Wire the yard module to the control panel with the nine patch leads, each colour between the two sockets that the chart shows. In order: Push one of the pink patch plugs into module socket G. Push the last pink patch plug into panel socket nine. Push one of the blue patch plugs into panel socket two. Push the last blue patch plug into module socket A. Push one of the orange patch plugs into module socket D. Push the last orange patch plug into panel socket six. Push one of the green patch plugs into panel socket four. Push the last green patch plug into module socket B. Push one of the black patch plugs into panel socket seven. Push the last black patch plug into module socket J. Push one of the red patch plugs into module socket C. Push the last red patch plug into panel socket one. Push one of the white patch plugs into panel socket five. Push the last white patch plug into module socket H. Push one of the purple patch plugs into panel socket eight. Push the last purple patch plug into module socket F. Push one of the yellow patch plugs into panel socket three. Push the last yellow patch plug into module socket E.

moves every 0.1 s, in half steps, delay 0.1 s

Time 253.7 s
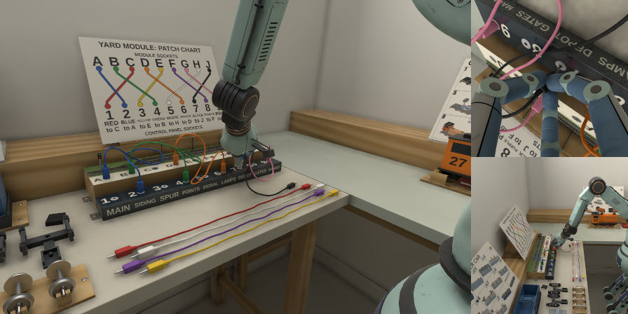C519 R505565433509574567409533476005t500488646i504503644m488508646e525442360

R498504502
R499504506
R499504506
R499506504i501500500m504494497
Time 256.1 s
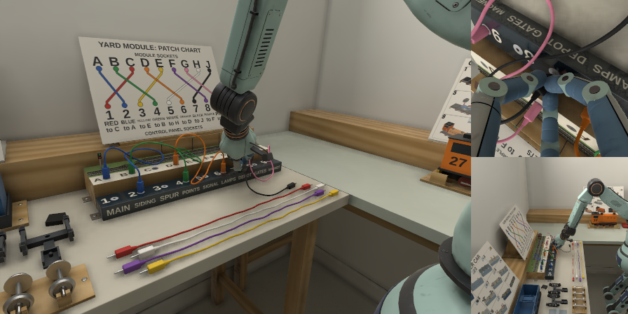C519 R505569434510578562409532474005t500487646i502502643m486509646e524444362

R500484510469500505500
R498486510469500505500i503502501
R501488508469500505500t500499500i507504502m502499500
R501490508469500505500t500499500
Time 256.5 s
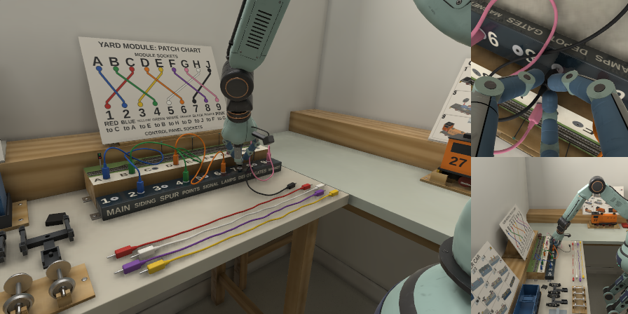C519 R505566436507590542408522468011t500485646i506504643m484510646e529441363

R499490508469500505500t500499500i506503502m501499500
R499490508467498507500t500499500i504502502
R499488508467498507500t500501501i501501502m501499500
R499490506467500505500t500504500i498499501m504498500
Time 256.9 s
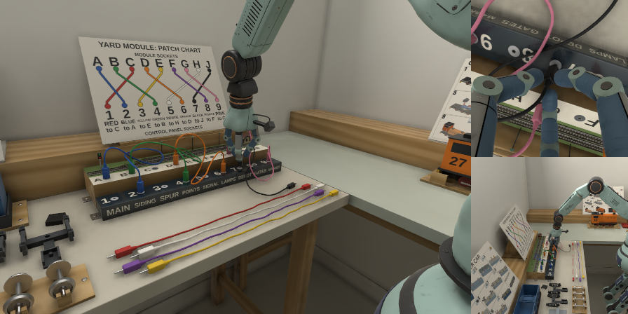C519 R505563437503598520407510464016t500484646i513508646m485509646e533443367

R499496504467500505500t500504500i497498500
R499500504477500505500t500504500i496498500m504498500
R500502502490500502500t500502500i497498499m502498499
R500506498i499499500m501499500
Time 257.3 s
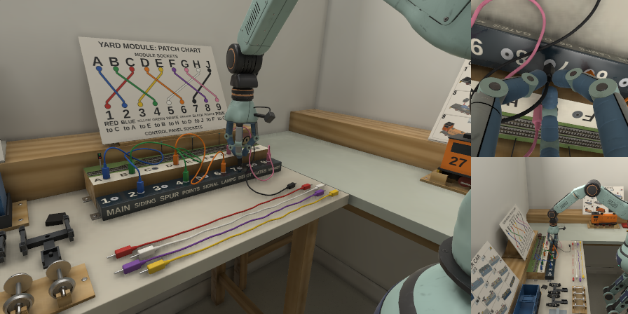C519 R505563438500600500407500463008t500488646i510506646m489506646e534449373

R500508498t500503499i496498498m504497498
R500512500t500507496i491495495m510494495
R502516500t500510494i487493492m513492492
R502520498t500510495i488493493m513492492
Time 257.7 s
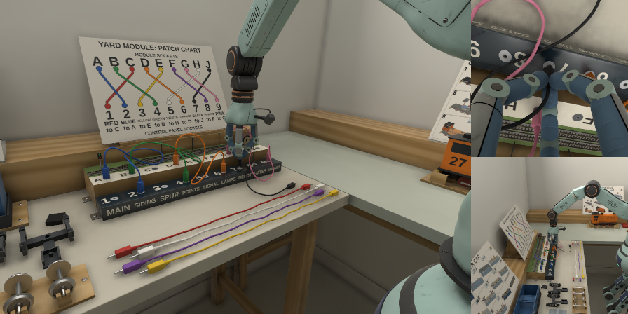C519 R505564437500600500407500463003t500490646i507504645m491505646e534450373

R502522498t500510495i488493493m514492491
R502524498t500511495i488493492m515491491
hold
R502518498m515492491
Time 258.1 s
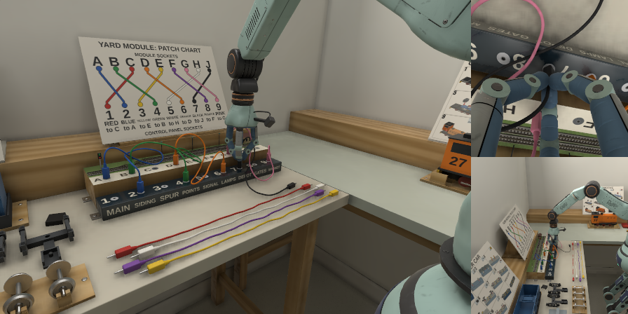C519 R505565437500600500407500463002t500491645i506504645m491505646e534451374

hold
Rt500509495i489493493m514492492
hold
Rm513492492
R502510498t500506497i492495495m510494494
R502500498t500499499i500500499m502498498
R500492500t500492501i508504501m495503500
R500484500t500491501i510505502m493504501
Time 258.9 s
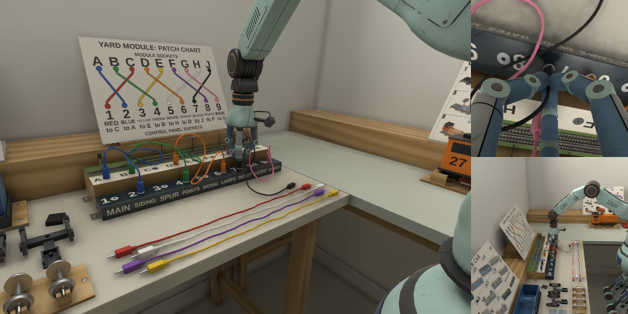C519 R505565437500600500407500463003t500490645i506504645m491506646e534451374

R502464498500498498500t500492501i510505502
R503444496503498496500i505502501
R503424492505498493500t500499500
R508412489506498489500
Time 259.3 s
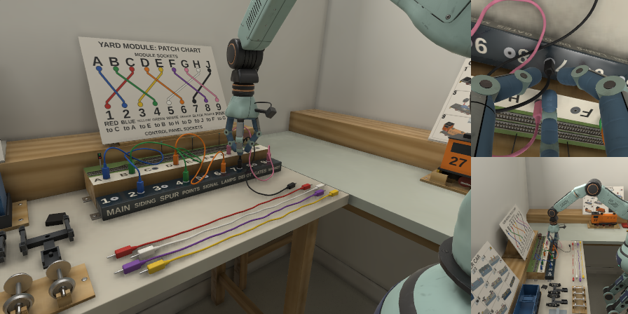C519 R505558437501600501407501462021t500481646i516509646m484509646e535447371

R517434482509496483500
R524470477512494474500
R529496472513492468500
R531506472513492466500
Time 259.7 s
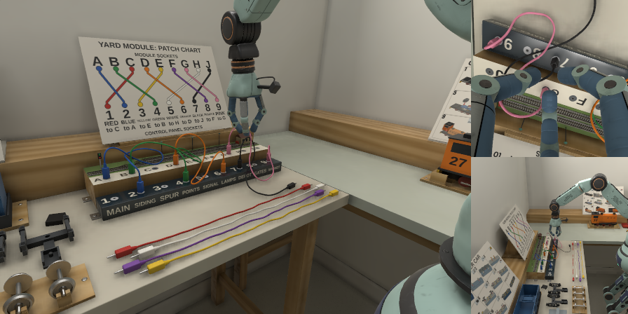C519 R509544433514599508410516460022t500481646i516509646m484509647e535438363

R535512471515492466500
R535514467515492468500
R538524463515492470500
R542540464512494472500
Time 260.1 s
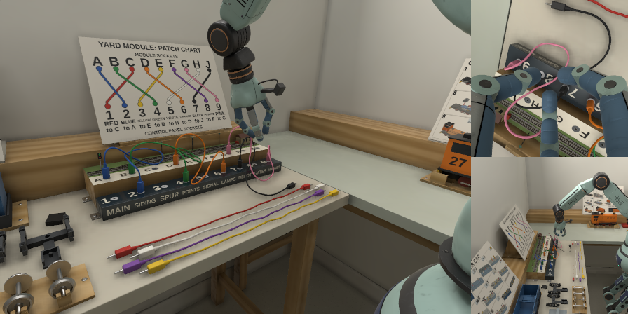C519 R517546427536591521419542458022t500481646i516509646m484509647e532435357

R542560466510496477500
R537574467507496483500
R533568473506496489500
R523552479503498492500
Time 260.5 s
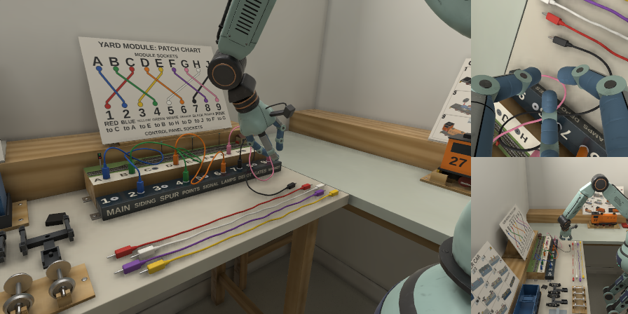C519 R527558420550581529430558459022t500481646i516509646m484509647e528438359

R514530486
R505512495
hold
hold
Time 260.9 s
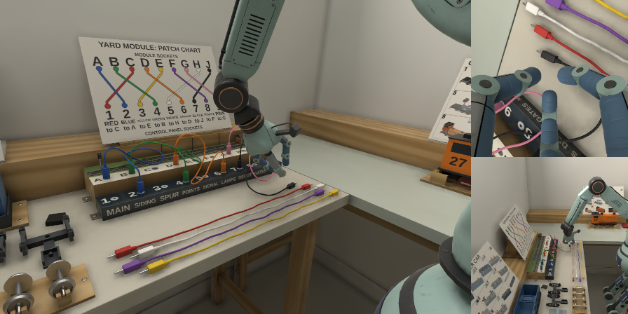C519 R530565417553579531432561459022t500481646i516509646m484509647e526442361

hold
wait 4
R507506505500494500500
R519516511502486498500
R528524514502478498500
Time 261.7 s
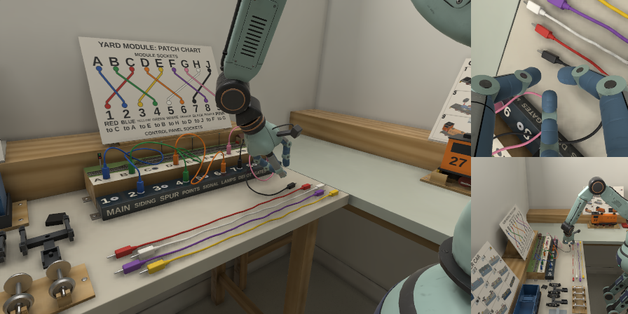C519 R531566418552579533434561457022t500481646i516509646m484509647e526442361

R534530517500474500500
R532528517500476500500
R526526514500478500500
R517522509500486500500
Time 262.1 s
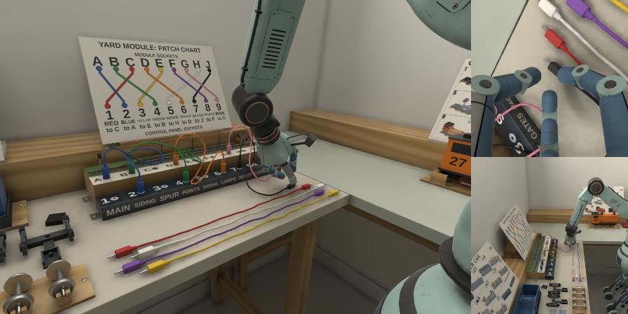C519 R539573422545579543444562445022t500481646i516509646m484509647e529444365

R510520503500492500500
R504520501
R502520500
R500516500
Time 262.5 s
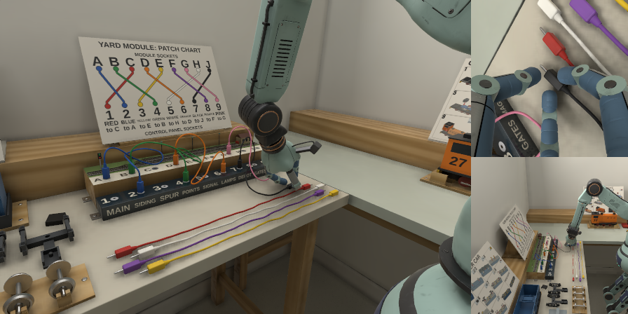C519 R540577423543579544446562443022t500481646i516509646m484509647e529447368

R500510500t500504500i496498500m504498500
R500506500
Rt500504501m504499501
Rt500504501i496499501m504499501
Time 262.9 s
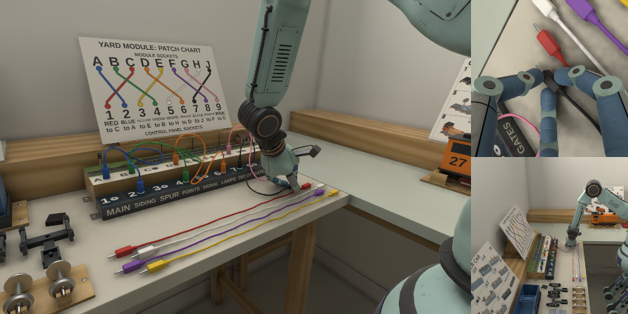C519 R540578423543579544446562443014t500485646i514506646m487506646e528448368

Rt500505500i500502500m500502500
Rt500506499
Rt500506500i501503500m499503500
Rt500502499i496500499m504499499
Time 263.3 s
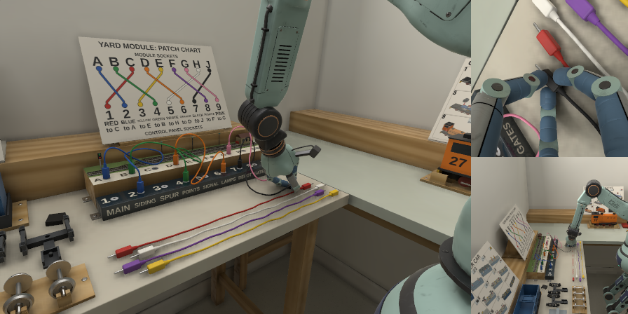C519 R540579423543579544446562443010t500490647i513506646m487506646e529448369

Rt500505497i492497497m509496497
Ri491496497
R500492500t500506497i491496497m509496496
R500474500t500506497i490496496m510496495
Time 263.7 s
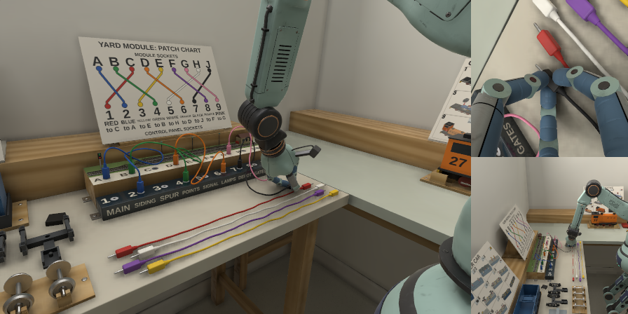C519 R540578423543579544446562443007t500491646i512505646m489505646e528448369

R499466504500502502500t500505498i489496495m511496495
R499468506499504506500t500505497i488495494m512495494
R498468510496508514500t500505497i487495493m513495493
R498468512490512523500t500505497
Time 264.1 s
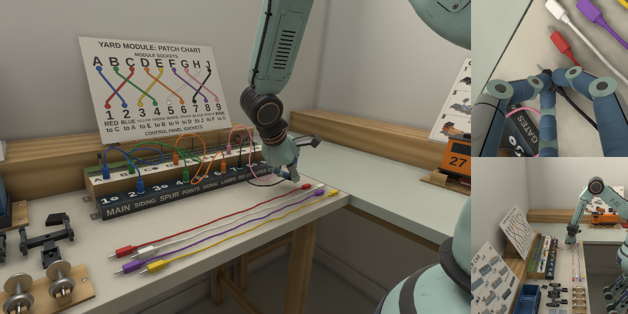C519 R540572423541580543443559444004t500494644i512505646m489504646e531443366

R496466516490516529500i487495493m514495493
R493464519489518531500
R493462521489518533500
R495462521489516533500
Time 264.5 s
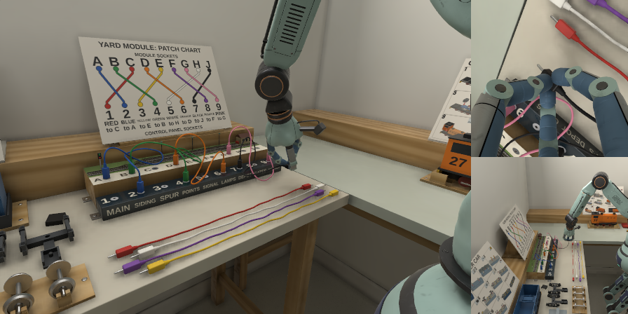C519 R538564427528591532425541448004t500495644i512504646m489504646e539436362

R495464519489516533500
R495464519489516531500
R495470517490514527500
R494476513492512523500
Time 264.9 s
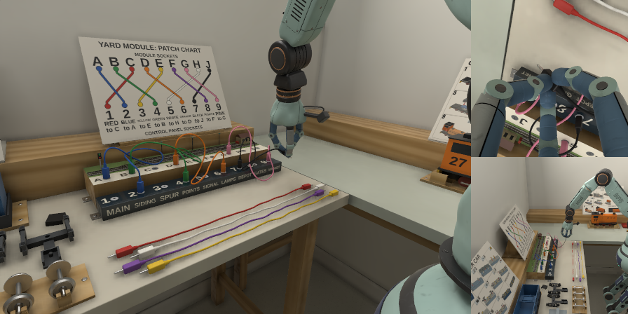C519 R536557431509597522412518456004t500495644i512504646m489504646e546432361

R495486507496508516500
hold
Rm514495492
R500500500i486496493
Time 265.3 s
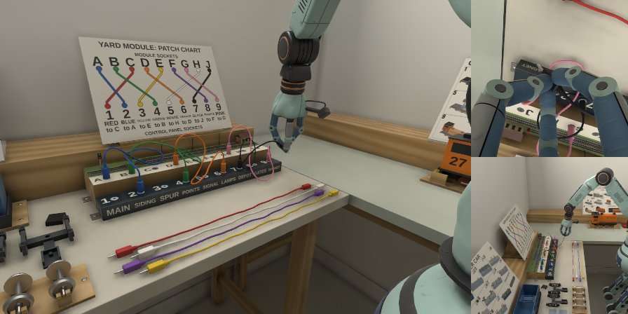C519 R535554432501598519409509460004t500495644i512504646m489504646e549431360

Rt500504498
R499494504497502504500
R496486514496506512500
R494476523495510517500
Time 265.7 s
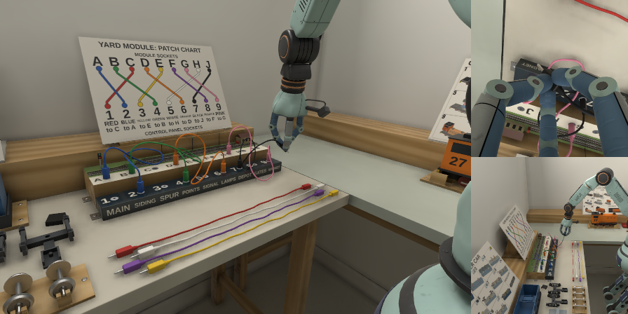C519 R535552434498598518408505462004t500495644i512504646m489504646e550431361

R493470529492512523500
R491466533491514529500
R490466537491516531500
R490470539489516531500
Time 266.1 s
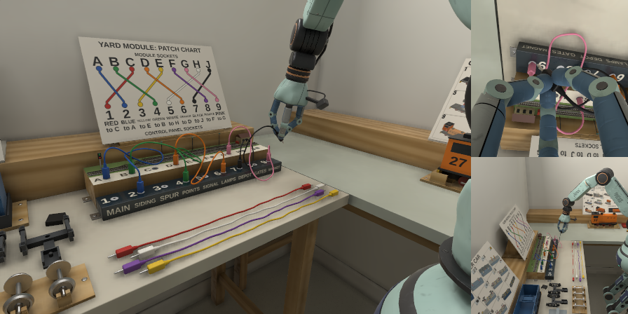C519 R532546440482598513405487470004t500495644i512504646m489504646e553432363

R490476541489514531500
R487482543491514531500
R488488541491516529500
R490492541491516529500
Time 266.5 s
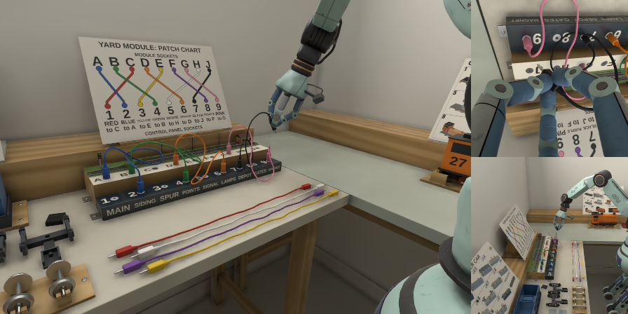C519 R529541450460591509409462485004t500495644i512504646m489504646e558438370

R489496543491516531500
R489500543491516531500
R488504541491514531500
R488516539491514529500
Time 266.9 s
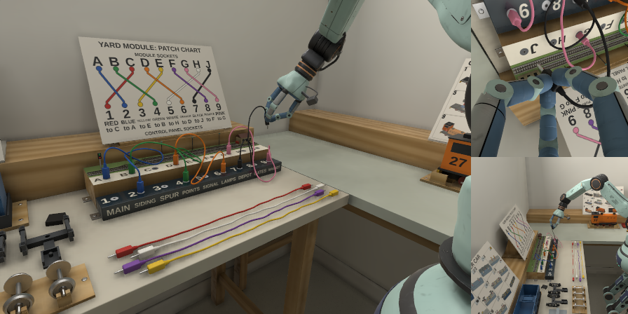C519 R526540458444582508417444497004t500495644i512504646m489504646e561444376

R491532535492514527500
R492548525495512521500
R496560516498510516500
R499556506498506510500
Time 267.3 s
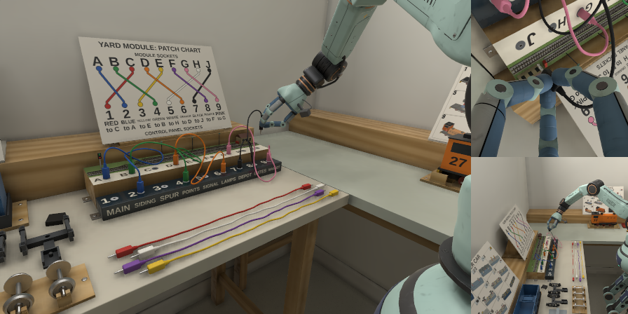C519 R523550465430571510430430509004t500495644i512504646m489504646e564458386

R500544502
R500526500
R500510498
hold
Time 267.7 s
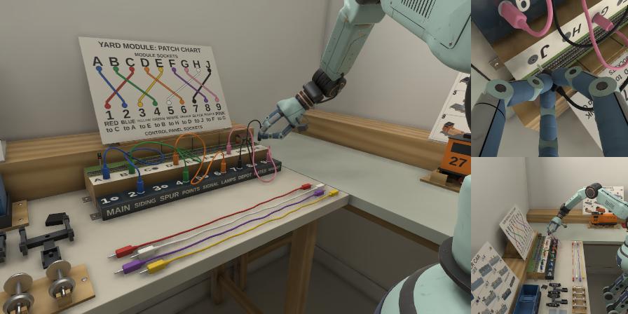C519 R523556465429570510431428510004t500495644i512504646m489504646e565461388

R500500500
hold
R500504500
R500510500500500498500
R500512502
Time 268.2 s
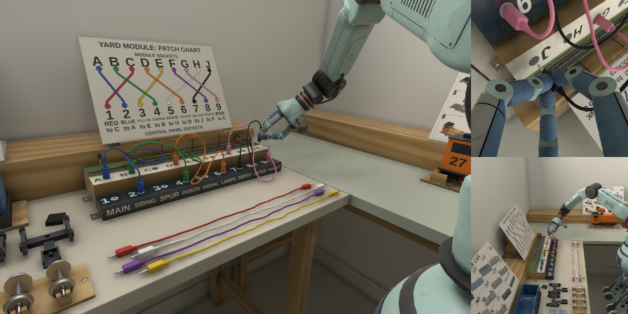C519 R523557465429570511431429510004t500495644i512504646m489504646e565462388

R498508502
R495506503t500503498i485496492
R495504505
R497504504t500503499
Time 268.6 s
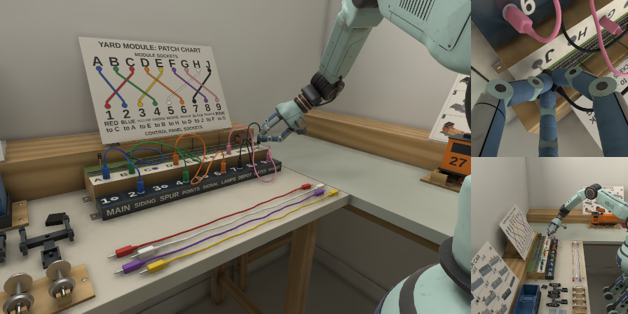C519 R523559466430570511430429510004t500495644i512504646m489504646e564463388

R498504502m515496492
R498506502
R498508500
R500510500
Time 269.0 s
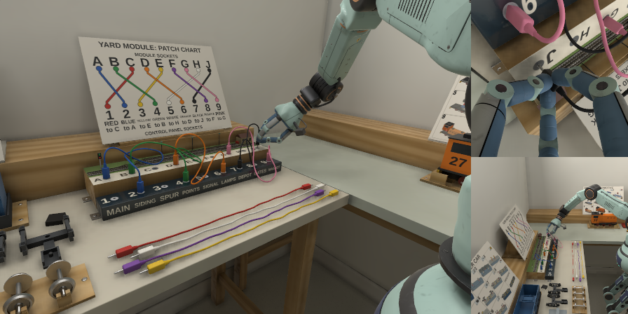C519 R522560466430570511430429510004t500495644i512505646m489504646e564464389

R500510500
R500510500
R498508500498500498500
Rm515494492
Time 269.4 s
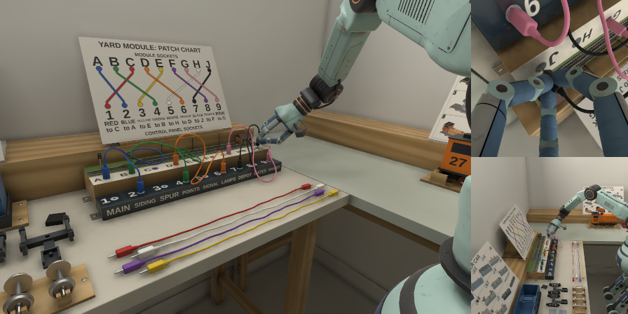C519 R522561466430570511430429510003t500496644i512505646m489505646e564465389

Rt500502499
Ri487496493m513495493
R500502500t500501499i494498497m506498497
R500500500t500499500i501500500m500501500
R498496500498500490500t500497500i502501500m498501500
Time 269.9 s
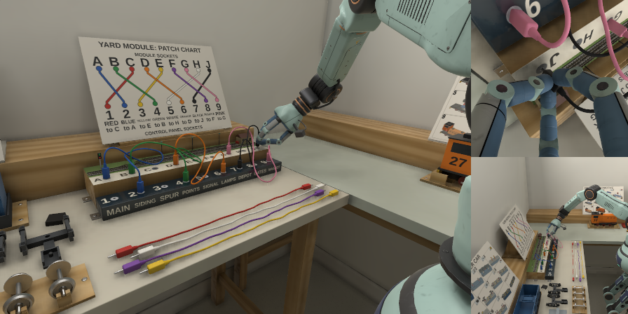C519 R522561466430571510430429510004t500496644i512505646m489505647e564465389

R494492501495500477500t500495500i503502500m496502500
R490488500495500469500t500492501i504503500m496503500
R492486501495500465500t500492502i503503500m497503500
R492488501495500465500t500494502i500501500m500502500
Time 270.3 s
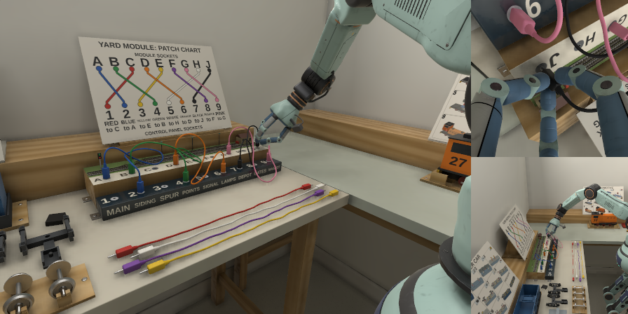C519 R521559466444582508418443512015t500489645i516508646m485507647e558461387

R491488503495500465500t500496501i498500500
R491488503495500465500t500498501i498500500m501500500
R490490500495500467500
R490490500493500467500
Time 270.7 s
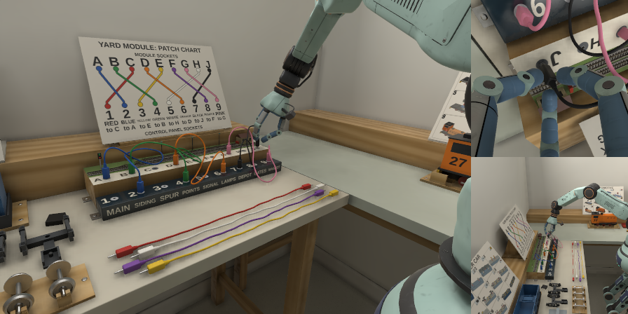C519 R521557466464593505408464513018t500484646i515508646m485509647e553460386

R492490501493500465500t500502500i498499500m502499500
R494492501495500465500t500505500i496498500m505497500
R494496501495500467500t500505500i496498500
R496500501495500477500t500504500i496498500m504497500
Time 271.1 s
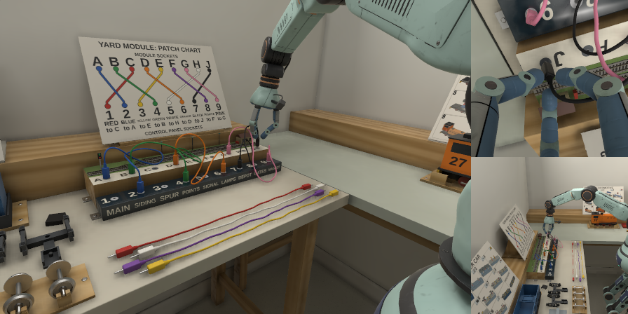C519 R520555466489599501402489514014t500486647i513508647m487508647e546464386

R498502500500500490500t500504499i495497498m505497498
R500506498t500501500i499499500m501499500
R500508500i499500500
R500512500i500500501
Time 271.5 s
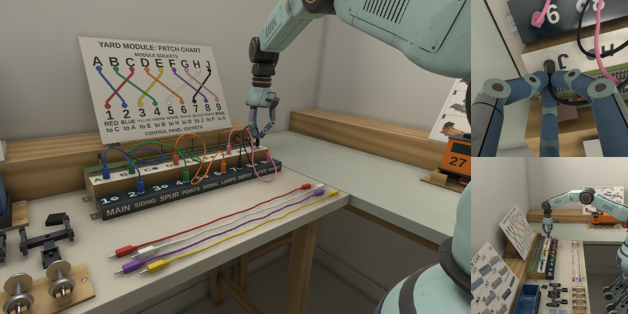C519 R519556466500600500401500514004t500490646i509505646m491505646e542467387

R500516500
R502520498
R502524498
R502524500m501501500
